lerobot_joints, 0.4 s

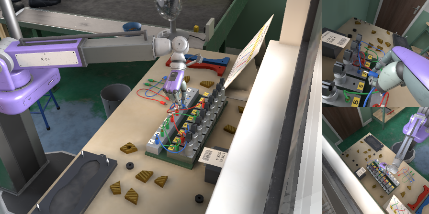R joints -18 94 262 -40 -98 121, 807 110 153, 30 -6 -95, -19 -98 0, 0, tips 15 36 121, 16 60 122, 7 33 70, -8 29 64, -17 31 56. Torso joints 590. Base. Camera 1186 -884 962, -34 72 -61, 92 40 -4
{"j1.pos": -18.3, "j2.pos": 93.9, "j3.pos": 262.3, "j4.pos": -40.5, "j5.pos": -97.6, "j6.pos": 121.1, "grip.pos": 0, "thumb_x.pos": 15.2, "thumb_y.pos": 36.2, "thumb_z.pos": 121.5, "index_x.pos": 16.0, "index_y.pos": 60.2, "index_z.pos": 121.8, "middle_x.pos": 6.8, "middle_y.pos": 32.8, "middle_z.pos": 70.1, "ring_x.pos": -8.2, "ring_y.pos": 28.7, "ring_z.pos": 64.1, "little_x.pos": -17.3, "little_y.pos": 31.2, "little_z.pos": 56.4, "t1.pos": 589.9, "forward.pos": 0.0, "left.pos": 0.0, "turn_left.pos": 0.0}

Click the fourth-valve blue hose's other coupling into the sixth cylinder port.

{"j1.pos": -18.0, "j2.pos": 96.6, "j3.pos": 180.0, "j4.pos": -38.6, "j5.pos": -81.5, "j6.pos": 100.2, "grip.pos": 0, "thumb_x.pos": 16.4, "thumb_y.pos": 49.3, "thumb_z.pos": 116.4, "index_x.pos": 18.0, "index_y.pos": 46.4, "index_z.pos": 117.8, "middle_x.pos": 6.8, "middle_y.pos": 32.4, "middle_z.pos": 70.2, "ring_x.pos": -8.2, "ring_y.pos": 28.5, "ring_z.pos": 63.4, "little_x.pos": -16.2, "little_y.pos": 31.1, "little_z.pos": 57.6, "t1.pos": 589.8, "forward.pos": -0.1, "left.pos": 0.2, "turn_left.pos": 0.0}
